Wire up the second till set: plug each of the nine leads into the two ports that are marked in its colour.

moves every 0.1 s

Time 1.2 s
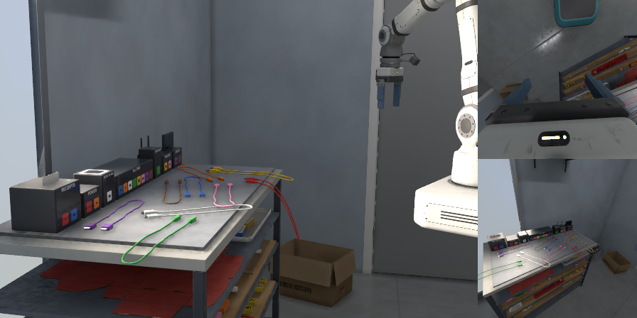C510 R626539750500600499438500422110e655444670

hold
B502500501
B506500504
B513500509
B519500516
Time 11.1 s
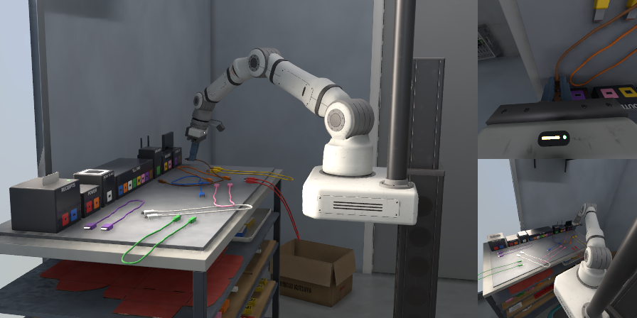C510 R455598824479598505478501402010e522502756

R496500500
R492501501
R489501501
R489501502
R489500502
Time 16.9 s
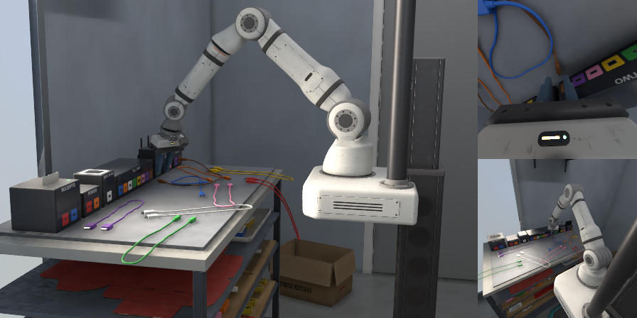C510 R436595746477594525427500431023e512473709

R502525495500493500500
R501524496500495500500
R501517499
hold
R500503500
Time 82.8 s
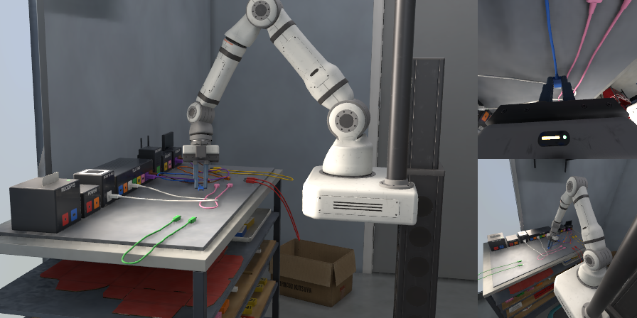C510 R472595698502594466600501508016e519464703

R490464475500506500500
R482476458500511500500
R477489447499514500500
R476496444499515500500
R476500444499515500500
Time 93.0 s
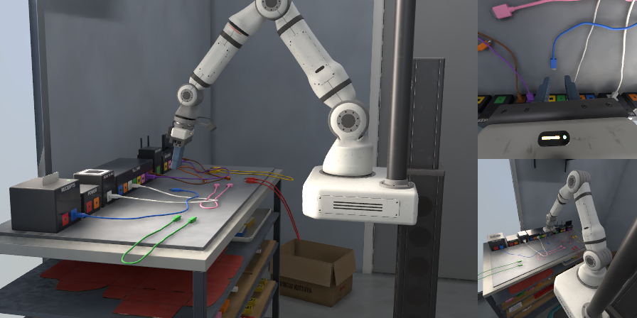C510 R451586712479598503486500401029e524459697

R501522501
R500513500
R500506500500499500500
R500502500
hold
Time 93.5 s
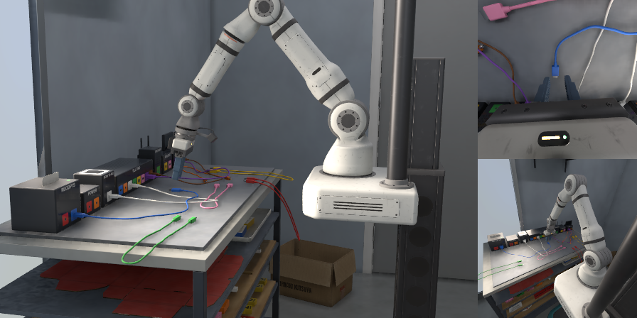C510 R452593713479598503487500401029e520462698

hold
hold
R501503501500504500500
R502508502500508500500
R502518503500508500500
R502526502500506500500
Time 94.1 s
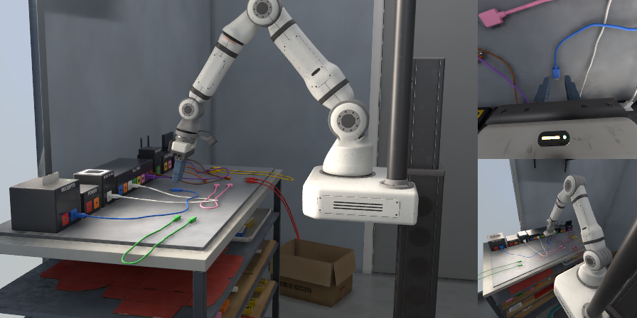C510 R452596713479598504480500402029e518464698

R501525502500504500500
R500517500
R500507500
hold
hold
R501502500500500499471
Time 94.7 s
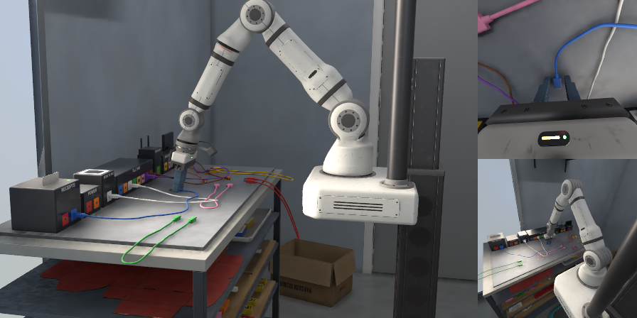C510 R452603714479598505476500403029e514468699

hold
hold
hold
hold
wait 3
R500496501
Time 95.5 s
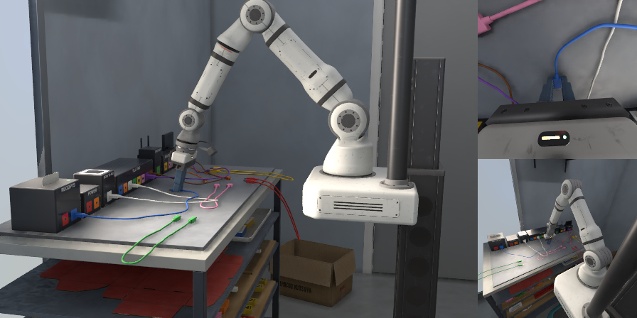C510 R452603714480598505476500403016e514468699

R500488501
R500473500
R500459499
R500448498
R497447495
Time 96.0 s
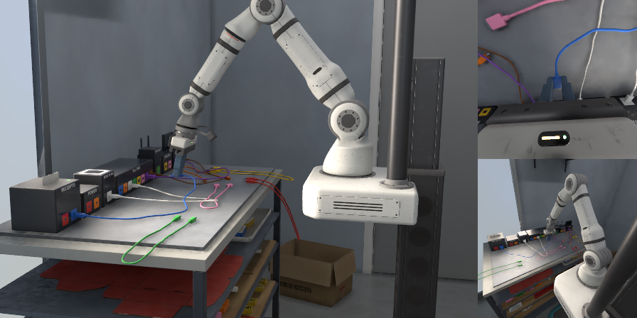C510 R452588713480598505476500403016e523460697

R488459481500499501500
R479475465
R472490453500499501500
R470498450500499501500
R468507453
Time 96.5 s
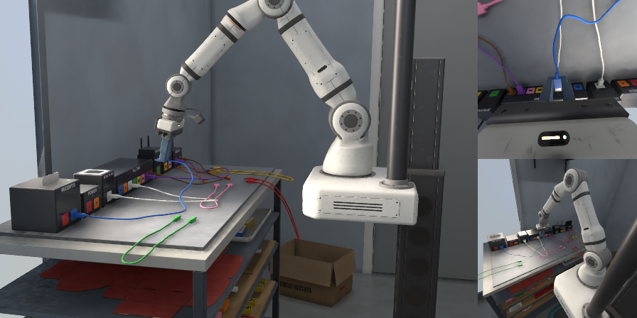C510 R442576697479598506477501403016e525458688

R467517459500499501500
R468531474
R472541489
R478540500
R484532503
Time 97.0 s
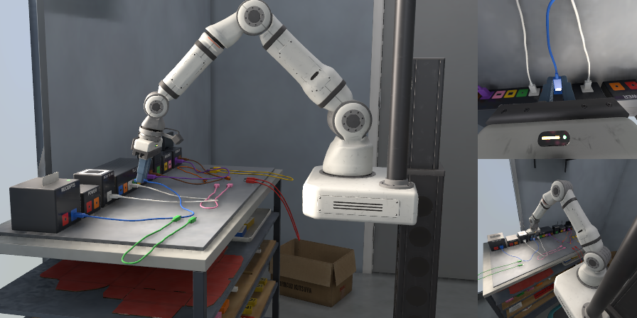C510 R427591686478597506478501402016e509471683

R491520502
R495511501500500501500
R498505501
R499502501
hold
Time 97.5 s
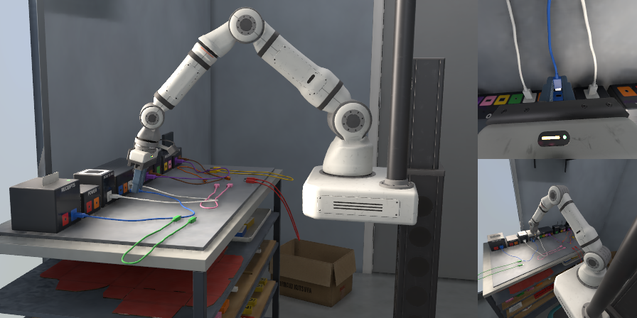C510 R424598686477597505478500402016e505476684

R500500500
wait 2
R496500501
R492501502
R489501503
R489501503
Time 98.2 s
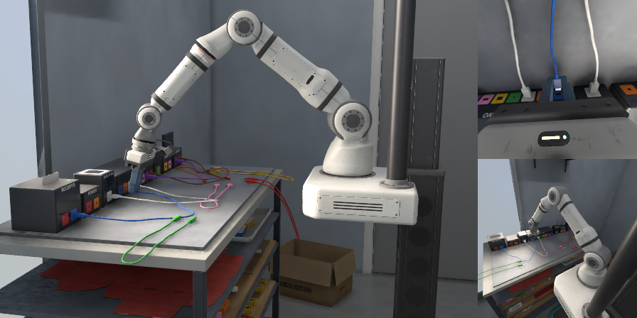C510 R422598687477597505478500402016e503477684

R489500503
R489499503
R489500503500500501500
R489500503500500502500
R488500503501500503500
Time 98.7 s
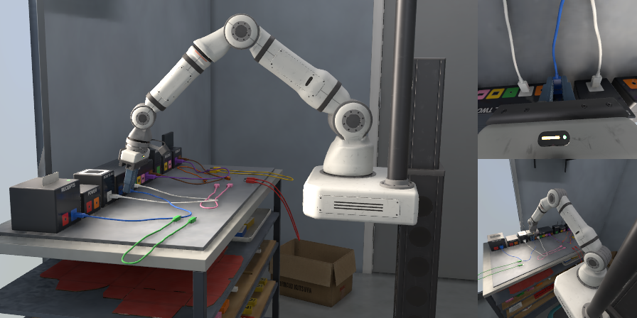C510 R418598688477597505478500402016e501480685

R486501503501500503500
hold
hold
R493500501
R496500501500500502500
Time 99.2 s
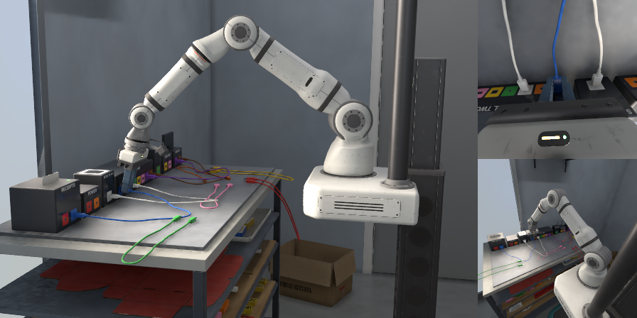C510 R417598688477597506478501402016e501481685

R499500500500500501500
R501500500
R502500499500500500500
R503500499
hold
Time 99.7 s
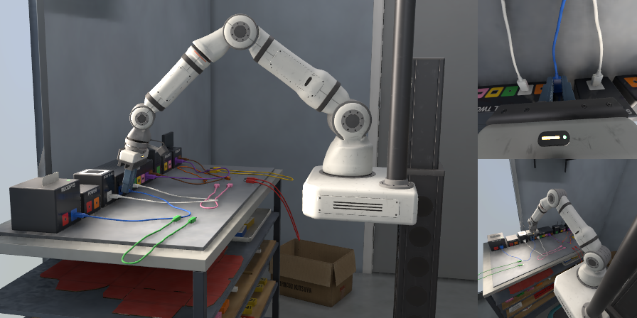C510 R417598688476597506478500402016e501480685

hold
R502500500
R501500500500500499510
R500500500500500499507
hold
hold
